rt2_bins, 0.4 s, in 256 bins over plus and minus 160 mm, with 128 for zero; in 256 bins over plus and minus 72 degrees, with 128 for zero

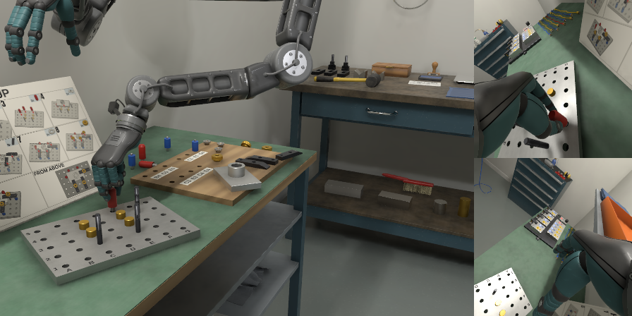R 634 -48 371, 0 0 -100, 100 0 0, 96, tips 15 -12 123, 21 106 124, 4 106 125, -13 107 122. L 512 -41 64, 0 1 -100, -100 8 1, 7, tips 15 -30 124, 16 -60 126, 7 -44 63, -10 -42 56. Base. Camera 1303 565 471, -88 -35 -32, -38 93 1

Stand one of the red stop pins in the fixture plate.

0 128 128 128 128 128 128 0 128 128 128 128 128 128 128 128 128 128 128 128 128 128 121 128 128 128 255 129 127 127 128 128 128 128 127 127 128 127 128 128 128 128
